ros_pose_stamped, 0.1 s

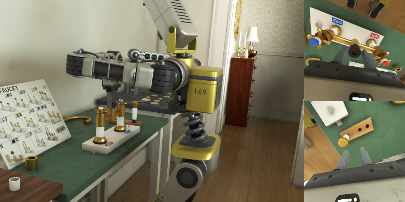R 391 -346 182, 0 0 -100, 98 -19 0, 35. L 350 -17 182, 0 0 -100, -11 99 0, 48. Base. Camera -290 1269 502, 32 -92 -20, -94 -34 6
right_pose: {position: {x: 0.3911, y: -0.3462, z: 0.1819}, orientation: {x: 0.773, y: 0.635, z: -0.002, w: 0.001}}
right_gripper: {position: 0.0350}
left_pose: {position: {x: 0.3498, y: -0.0167, z: 0.1818}, orientation: {x: 0.057, y: -0.998, z: -0.001, w: 0.002}}
left_gripper: {position: 0.0482}
base: {forward: 0.0000, left: 0.0000, turn_left: 0.000}

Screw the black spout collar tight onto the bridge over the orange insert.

right_pose: {position: {x: 0.3911, y: -0.3461, z: 0.1821}, orientation: {x: 0.773, y: 0.635, z: -0.002, w: 0.001}}
left_pose: {position: {x: 0.3503, y: -0.0163, z: 0.1819}, orientation: {x: 0.305, y: -0.952, z: -0.001, w: 0.002}}
base: {forward: -0.0001, left: 0.0001, turn_left: 0.000}
